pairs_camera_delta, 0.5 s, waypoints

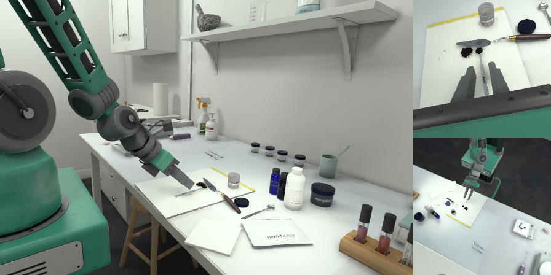R -60 128 734, 55 61 57, 58 21 -79, 26. Camera 348, 4 -97 -24

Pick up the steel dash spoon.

position x=+3 y=+19 z=+9 rotation rx=+0.2 ry=+0.1 rz=+0.2 grip=-4
